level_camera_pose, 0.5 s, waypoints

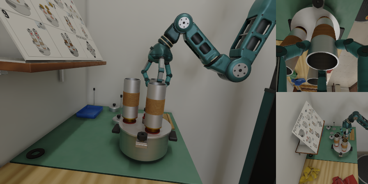R 80 90 548, -5 97 -24, 88 -7 -48, 55, tips 0 -34 152, 33 19 152, -31 18 152. Base. Camera 341, 2 22 97, 100 -7 0
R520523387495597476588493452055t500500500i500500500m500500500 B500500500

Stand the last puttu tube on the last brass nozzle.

R520523387493597477588495452076t500487500i509505500m490506500
